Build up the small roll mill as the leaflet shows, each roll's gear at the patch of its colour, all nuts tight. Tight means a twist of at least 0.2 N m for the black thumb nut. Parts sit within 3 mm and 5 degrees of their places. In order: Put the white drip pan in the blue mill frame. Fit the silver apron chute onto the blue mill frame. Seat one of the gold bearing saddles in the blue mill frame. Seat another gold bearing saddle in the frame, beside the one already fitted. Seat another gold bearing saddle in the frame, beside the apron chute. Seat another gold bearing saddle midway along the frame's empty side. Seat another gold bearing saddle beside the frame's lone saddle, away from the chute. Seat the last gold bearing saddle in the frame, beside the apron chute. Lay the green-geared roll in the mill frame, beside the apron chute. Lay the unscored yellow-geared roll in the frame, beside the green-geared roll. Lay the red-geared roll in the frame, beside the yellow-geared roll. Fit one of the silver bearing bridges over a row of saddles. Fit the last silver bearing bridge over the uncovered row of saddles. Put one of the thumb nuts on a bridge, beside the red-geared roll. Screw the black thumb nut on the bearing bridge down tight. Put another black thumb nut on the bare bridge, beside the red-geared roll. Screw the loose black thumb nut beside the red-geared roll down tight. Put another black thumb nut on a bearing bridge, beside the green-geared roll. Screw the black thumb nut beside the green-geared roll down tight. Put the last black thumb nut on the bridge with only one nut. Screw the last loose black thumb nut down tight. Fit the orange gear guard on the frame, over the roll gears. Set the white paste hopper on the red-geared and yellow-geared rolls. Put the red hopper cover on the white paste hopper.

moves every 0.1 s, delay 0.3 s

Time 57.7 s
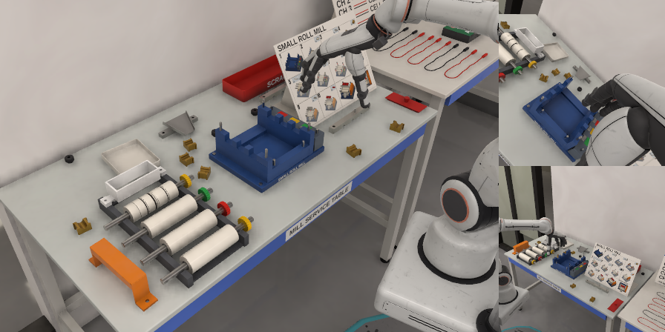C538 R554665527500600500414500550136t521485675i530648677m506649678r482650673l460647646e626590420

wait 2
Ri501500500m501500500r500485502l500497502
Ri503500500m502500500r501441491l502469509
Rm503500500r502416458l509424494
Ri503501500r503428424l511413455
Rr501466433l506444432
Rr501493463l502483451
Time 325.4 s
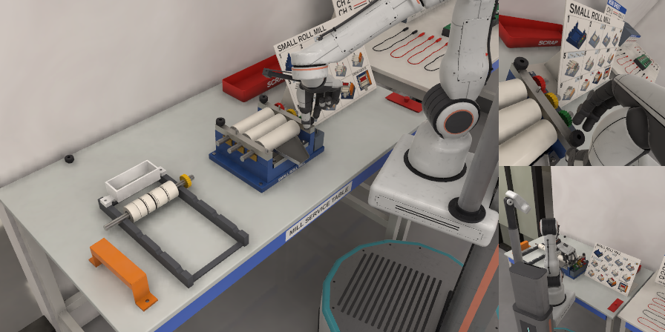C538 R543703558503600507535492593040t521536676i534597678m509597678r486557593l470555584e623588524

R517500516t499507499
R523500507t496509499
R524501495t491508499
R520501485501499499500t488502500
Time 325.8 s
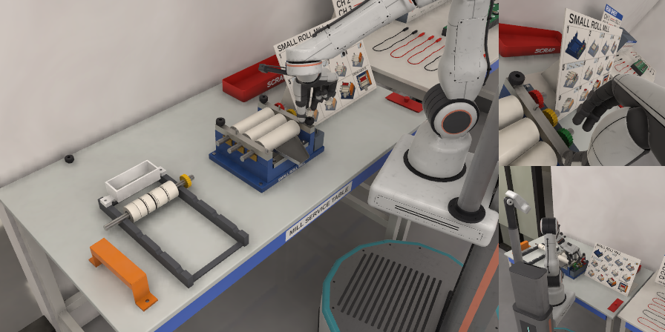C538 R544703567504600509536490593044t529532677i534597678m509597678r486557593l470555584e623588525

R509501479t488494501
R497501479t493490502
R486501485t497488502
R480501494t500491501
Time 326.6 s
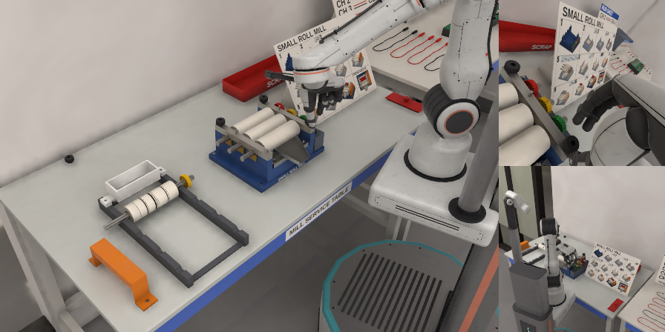C538 R545703559505599511535488593045t513531677i534597678m509597678r486557593l470555584e622588524

R515500516t506513499
R522500508t501518498
R524501496t494517498
R520501486t491509499
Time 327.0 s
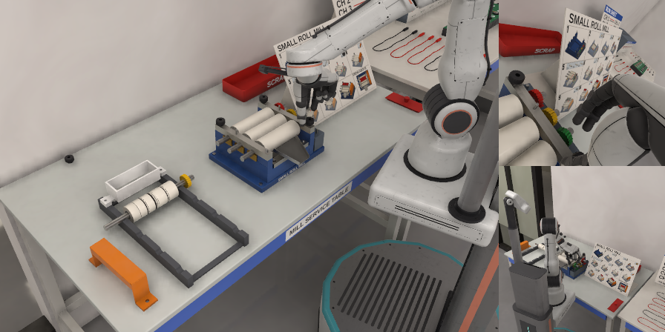C538 R544703567504599510536490593051t529525678i534597678m509597678r486557593l470555584e623588525

R509501479t488499500
R498502478t490492501
R487502484t493487502
R480501493t497484503
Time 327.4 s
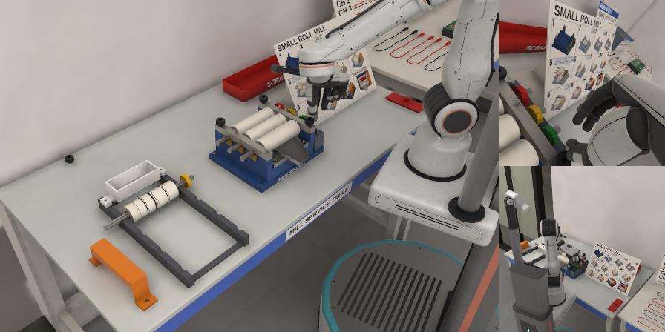C538 R551703563503599511536489593026t524550674i534597678m509597678r486557593l470555584e629587525

R479501505t503485503
R482500514t508491502
R494500520t511498501
R505500521t510505501
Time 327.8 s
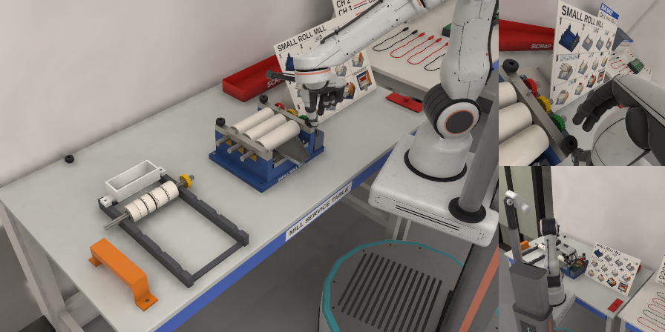C538 R545703559505599511535489593044t511532676i534597678m509597678r486557593l470555584e622588524

R515500516t507511500
R522500507t501516499
R523501496t495517498
R520501487t488512498
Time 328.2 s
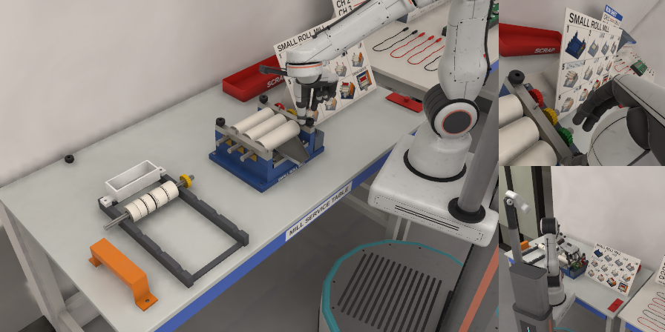C538 R544703567504599510535490593053t530522678i534597678m509597678r486557593l470555584e623588525

R512501480t484504499
R500502478t486493501
R487502483t490488502
R479501492t495484503
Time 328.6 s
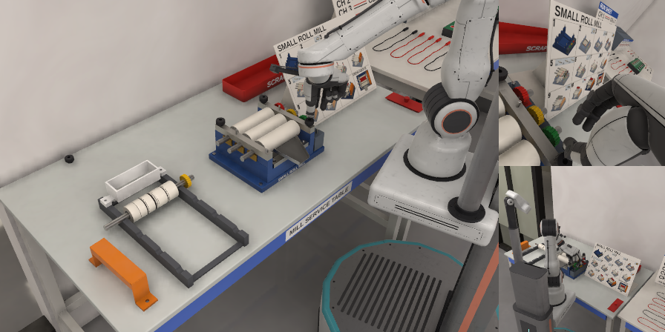C538 R551703563503599511536489592026t526550674i534597678m509597678r486557593l470555584e629587525

R479501504t502483504
R483502514t506487503
R493501520t511495502
R504500521t512504501
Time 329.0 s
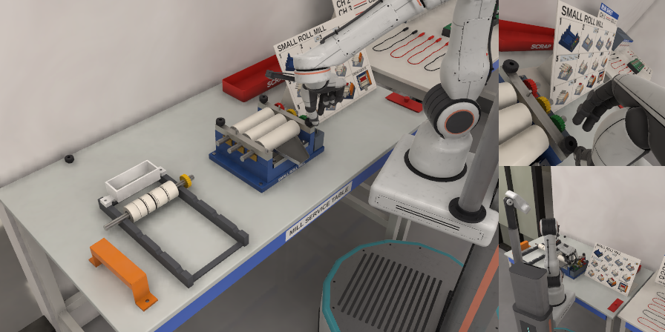C538 R545703559505599510535489593042t509534676i534597678m509597678r486557593l470555584e622588524

R515500517t511511500
R523501510t505518499
R526501498t497522498
R523501486t494516498
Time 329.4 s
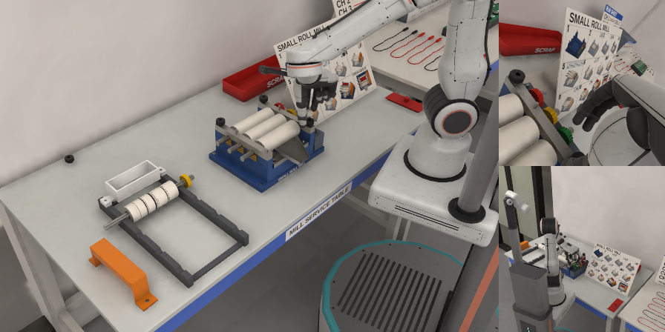C538 R544703566504599509535490593058t528518678i534597678m509597678r486557593l470555584e623588525

R514502478t486511498
R500501474t486497500
R485501480t485489502
R476500490t489483503
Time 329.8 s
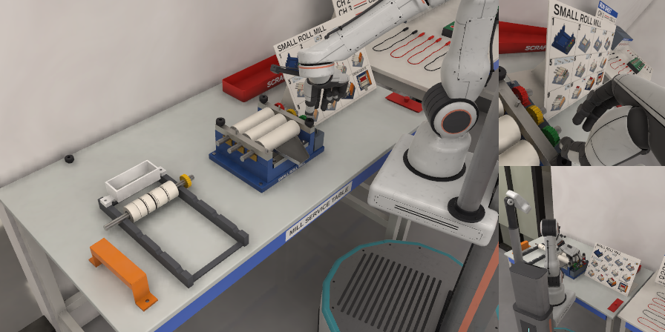C538 R552703563503599511537489592025t531551674i534597678m509597678r486557593l470555584e629587525

R474501505t495480504
R480502516t502482504
R491503523t506488503
R502503525t515493504
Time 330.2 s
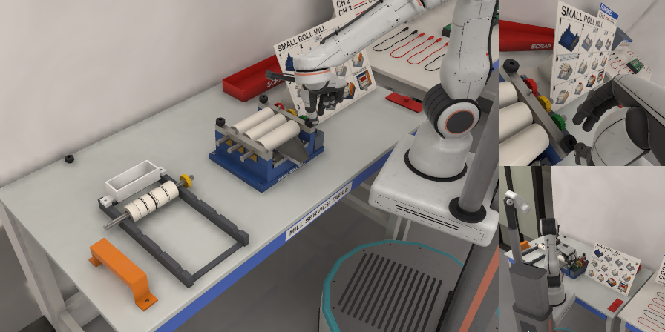C538 R545703559505599511536488593034t506542673i534597678m509597678r486557593l470555584e622588524

R513504520t522501504
R521506512t527511503
R522507499t528521502
R520508489t530528500
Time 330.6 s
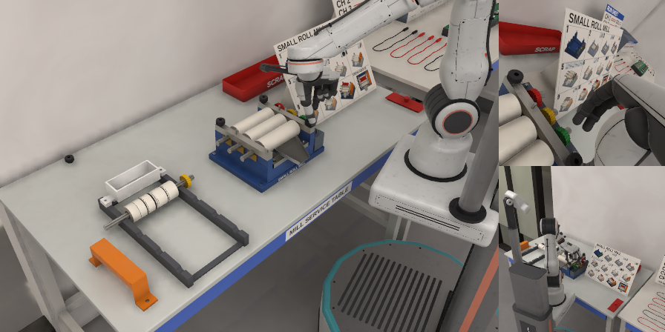C538 R545702566505600507534492594060t499516675i534597678m509597678r486557593l470555584e624588525

R509507482t525531498
R496505479t519526496
R481502483t514516497
R472501489t511507498
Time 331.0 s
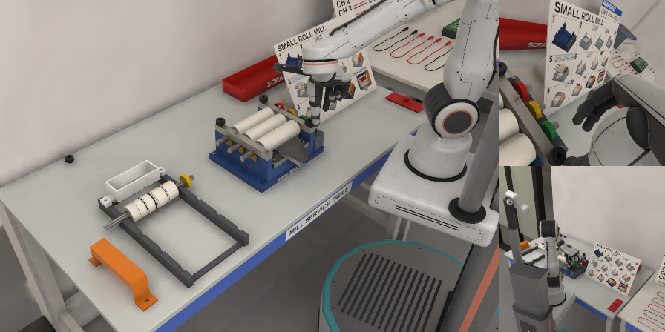C538 R553703561503600509535491593042t524534677i534597678m509597678r486557593l470555584e631587525

R477500496t512501500
R488501502t514501500
Rt505500500
Rt502496501
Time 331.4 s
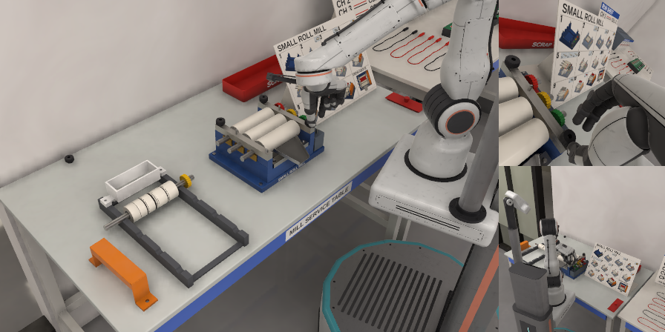C538 R545703556504599511534489593032t532544675i534597678m509597678r486557593l470555584e623588524

Rt494494501
Rt487493501
R501498500499500501500t486494501
R501495501497500502500
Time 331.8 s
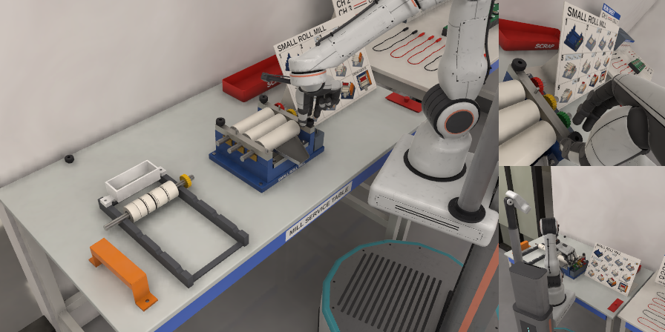C538 R544704556504599510535489593034t536542676i534597678m509597678r486557593l470555584e622588524

R501492502495500502500t496498500
R501491502494499502500
R500492501495499502500
R500495499497500501500
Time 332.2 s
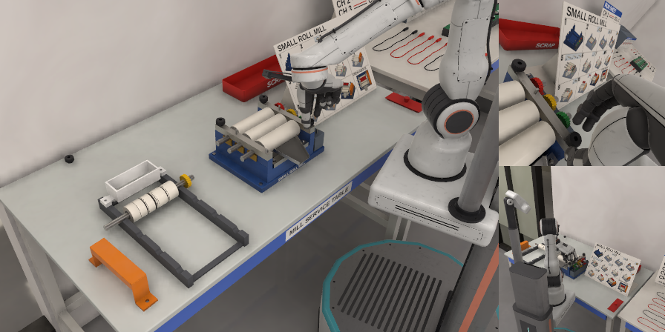C538 R544702556502600506535493593039t522536677i534597678m509597678r486557593l470555584e625588524

R500497498498500500500
R501499499499500500500
hold
hold
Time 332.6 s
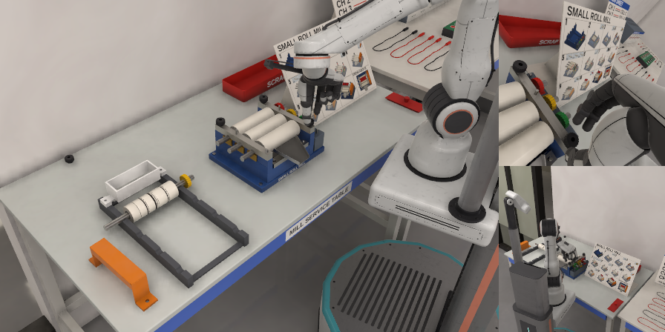C538 R544699555501600501535499594040t521536677i534597678m509597678r486557593l470555584e629587525

hold
R500504501
R500509501
R500512501
R500510501
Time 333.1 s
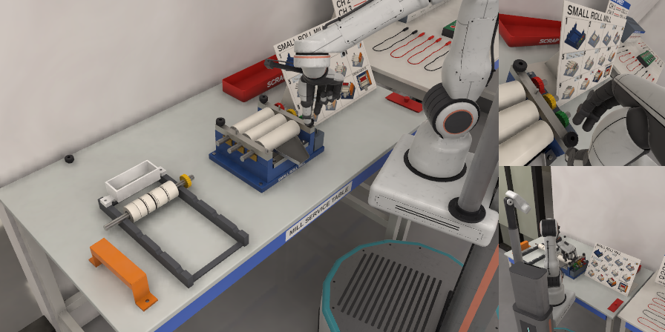C538 R544700556501600500535499594040t521536676i534597678m509597678r486557593l470555584e628587525

R500505500500500501500
hold
hold
hold
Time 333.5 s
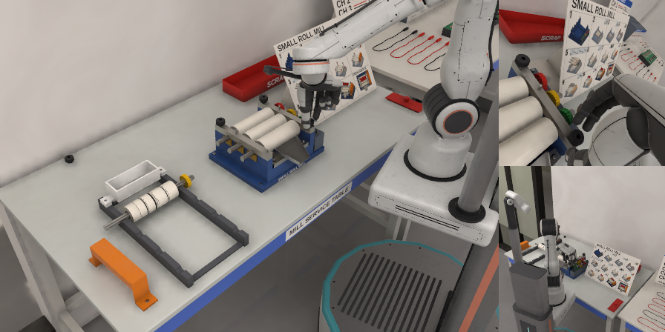C538 R544704556500600500535499594040t521536676i534597678m509597678r486557593l470555584e626588525

hold
Rt500503500i500498500m500497500
R501500501t500505500i500496500m500495500
Rm500495500
Rt500504500i500496500m500495500
Rt500504500i500496500m500495500
Ri500496500m500495500
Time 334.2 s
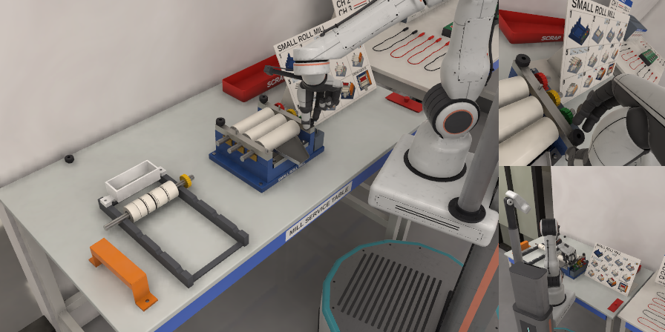C538 R544704556500600500535500594033t522539676i534594678m509594678r486557593l470555584e626588525

Rt500504500i500496500m500495500
Rt500504500i500496500m500495500
Rt499500500i500496500m500500499
Ri500496500m500500499
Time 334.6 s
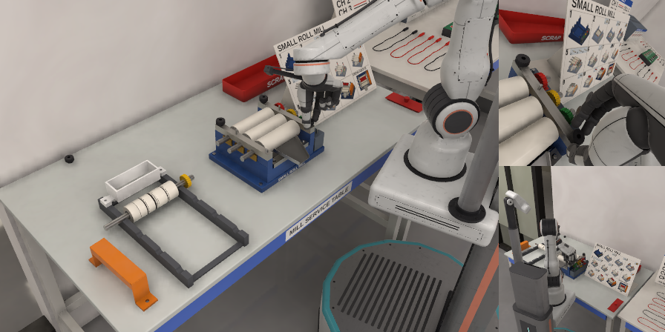C538 R544704556500600500535500594024t522544677i534590678m509588678r486557593l470555584e626588525

Rt500506498i499498499m500495498
Rt502518495i498494498m499490497r500500497l501501497
R500499500500501500500t502523493i498492497m499488496r500500496l501501496
R500499500500508500500t502521494r500500496
R501499500500516500500i499491497r499500496l501501496
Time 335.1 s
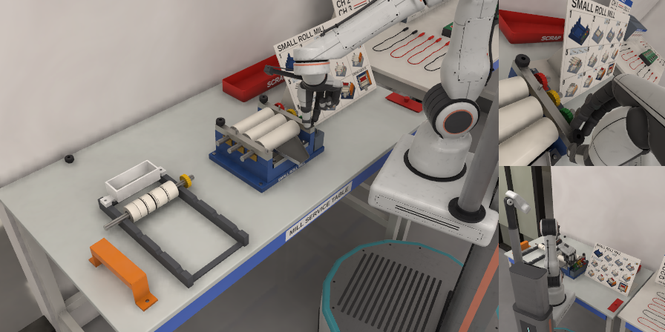C538 R544704556500600500535500594021t521545676i534586678m509586678r486557593l470555584e626588525

R501499500500519500500r499500496
R501499500500518500500r500500496l501501497
R501499500500519500500t504519494r500501496l500501497
R501499500499519500500t506520493m500488495r500501496l500501497
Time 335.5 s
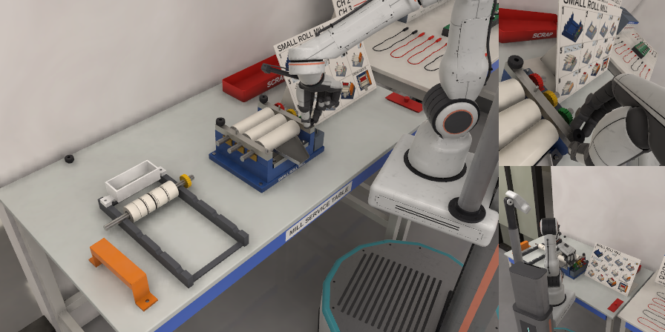C538 R544704556500600501549499587018t520547676i534586678m508586678r486557588l470557579e620588525

R501499500499519500500t507523492i497490496m500486494r500501496l500501497
R501499500500519500500t509526491i497489496m499484493r500501496l500501497
R501499500500519500500t509527491i497488496
R501499500499519500500r499502498l500501498
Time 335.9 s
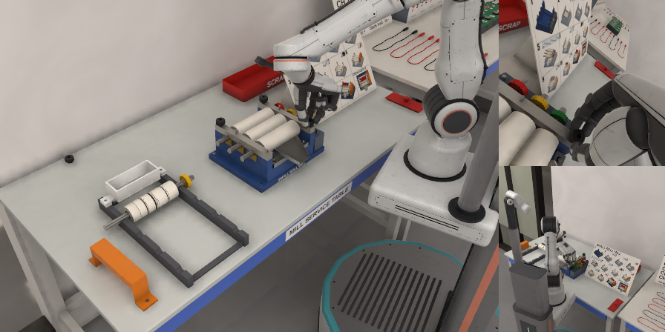C538 R544704556500600501571500570017t518548676i534585677m509586678r486558583l470558575e613589526

R501499500499519500500t511527491
R501499500500519500500
R501499500500519500500
R501499500499519500500t514527491r500501499
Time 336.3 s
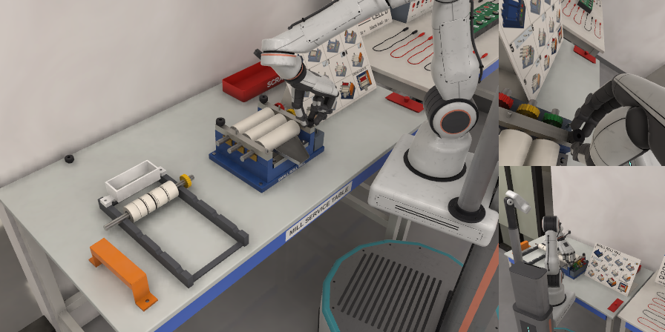C538 R543704556500600501588499548016t516548675i534585677m508585678r486560580l469559573e606591527

R501499500499519501500
R502499500500519501500
R502499500500520500500t516526491m500484493
R501499500499520500500
